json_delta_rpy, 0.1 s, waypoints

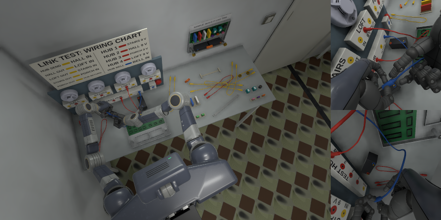R 601 121 194, 80 59 -8, -22 17 -96, 16, tips 15 25 124, 15 69 126, 7 43 74, -10 40 66, -21 39 60. L 636 145 182, -18 8 -98, -54 82 16, 0, tips 20 -35 106, 21 -56 107, 6 -45 63, -10 -43 55, -22 -42 50. Base. Camera 25 -14 1474, 33 -14 -93, -45 -89 -3

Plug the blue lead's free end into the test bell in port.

{"right": {"position": {"x": 7.8, "y": 3.3, "z": -0.8}, "rotation": {"roll": -0.1, "pitch": 0.0, "yaw": 0.0}, "grip": 0.18, "thumb": {"thumb_x": 0.0, "thumb_y": 0.0, "thumb_z": 0.1}, "index": {"index_x": -0.3, "index_y": 0.3, "index_z": -0.2}, "middle": {"middle_x": 0.0, "middle_y": 0.1, "middle_z": 0.2}, "ring": {"ring_x": 0.0, "ring_y": 0.1, "ring_z": -0.3}, "little": {"little_x": 0.2, "little_y": 0.0, "little_z": 0.1}}, "left": {"position": {"x": 0.6, "y": 1.0, "z": 0.6}, "thumb": {"thumb_x": 1.4, "thumb_y": -11.7, "thumb_z": -5.9}, "index": {"index_x": 0.3, "index_y": 11.9, "index_z": -8.2}, "middle": {"middle_x": 0.0, "middle_y": 0.5, "middle_z": 0.0}, "ring": {"ring_x": -0.1, "ring_y": 0.6, "ring_z": 0.2}, "little": {"little_x": 0.5, "little_y": 0.4, "little_z": 0.4}}, "base": {"forward": 0.0, "left": -0.8, "turn_left": 0.0}}
